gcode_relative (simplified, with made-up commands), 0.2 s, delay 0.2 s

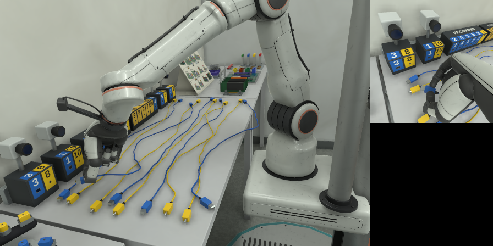R 569 353 50, 18 36 -92, 67 -73 -15, 1, tips 24 50 154, 26 82 157, 9 63 90, -14 59 81, -31 59 73. Base. Camera 86 826 429, 35 -87 -36, -94 -34 -8

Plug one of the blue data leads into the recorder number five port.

G91 G1 X7.0 Y-27.5 Z2.3 A-0.4 B-0.3 C-8.0 S0.0
M100 (thumb) 0.3 2.2 -1.1
M100 (index) 0.1 -2.3 -1.0
M100 (little) -0.5 0.0 -0.9
